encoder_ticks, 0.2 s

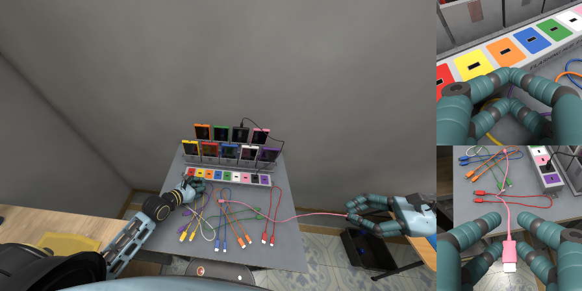R joints 42 115 -73 115 155 -62 -20, 306 -355 186, 14 76 -64, 98 -19 0, 15, tips 19 -15 131, 19 16 131, -19 14 133, -19 -14 133. L joints -26 23 -14 122 29 -32 72, 422 121 30, 72 -46 -52, -54 -84 0, 0, tips 19 5 128, 19 -4 130, -19 -4 130, -19 4 130. Torso joints 743. Base. Camera 128 8 621, 66 9 -74, 13 -99 0
2531,3360,1222,3355,3816,1341,1825,15,19,-15,131,19,16,131,-19,14,133,-19,-14,133,1747,2314,1891,3438,2376,1683,2872,0,19,5,128,19,-4,130,-19,-4,130,-19,4,130,743,0,0,2048

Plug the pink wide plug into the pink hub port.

2530,3325,1276,3299,3792,1254,1843,15,19,-15,131,19,16,131,-20,4,130,-20,-4,130,1740,2316,1901,3466,2372,1660,2881,0,19,-29,100,19,43,75,-19,42,77,-19,-43,76,743,0,0,2048
